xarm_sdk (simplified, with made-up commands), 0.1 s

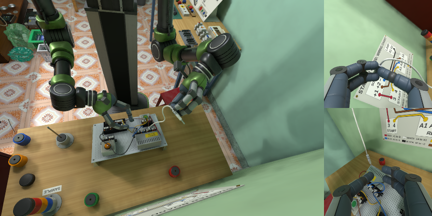R 476 80 244, 51 74 -45, 79 -60 -9, 16, tips 0 -17 145, 12 16 146, -12 16 147. L 555 219 463, 83 -56 -2, -27 -36 -89, 0, tips 0 8 130, 12 -8 131, -12 -4 129. Base. Camera 733 119 801, -49 16 -86, 9 99 13
right.set_servo_cartesian([475.6, 80.1, 244.4, -168.0, -62.7, 42.1])
right.set_gripper_position(110)
right.move_thumb(0.0, -17.1, 145.3)
right.move_index(11.5, 16.4, 146.4)
right.move_middle(-11.5, 16.3, 146.9)
left.set_servo_cartesian([554.7, 219.2, 462.8, -91.3, -26.9, -123.6])
left.set_gripper_position(0)
left.move_thumb(0.0, 7.6, 130.0)
left.move_index(11.5, -7.7, 131.4)
left.move_middle(-11.5, -3.7, 129.5)
base.move(0.0, 0.0, 0.0)

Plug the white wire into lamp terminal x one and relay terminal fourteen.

right.set_servo_cartesian([471.1, 94.9, 242.9, -165.0, -56.3, 29.4])
right.set_gripper_position(109)
right.move_thumb(0.0, -17.9, 145.3)
right.move_index(11.5, 16.3, 146.4)
right.move_middle(-11.5, 16.2, 146.9)
left.set_servo_cartesian([555.1, 219.0, 462.7, -91.3, -26.9, -123.6])
left.set_gripper_position(3)
left.move_thumb(0.0, 3.8, 128.2)
left.move_index(11.5, -1.9, 127.8)
left.move_middle(-11.5, -3.7, 129.9)
base.move(0.1, 0.0, 0.0)
